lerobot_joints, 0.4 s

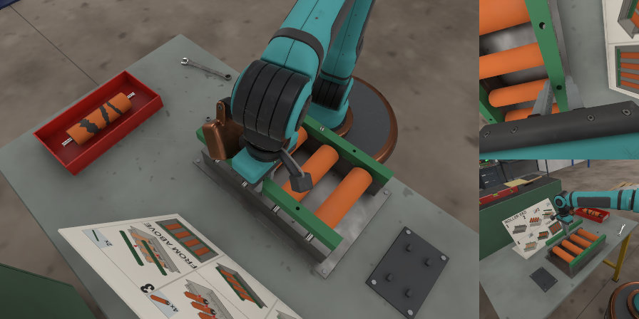R joints -29 3 93 0 83 106, 614 301 132, 0 0 -100, 98 22 0, 22. Camera 784 497 650, -27 -43 -86, -83 55 -2
{"j1.pos": -28.6, "j2.pos": 3.1, "j3.pos": 93.5, "j4.pos": -0.2, "j5.pos": 83.3, "j6.pos": 105.9, "grip.pos": 20}

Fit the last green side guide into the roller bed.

{"j1.pos": -28.7, "j2.pos": 3.0, "j3.pos": 94.1, "j4.pos": -0.2, "j5.pos": 82.8, "j6.pos": 106.0, "grip.pos": 0}
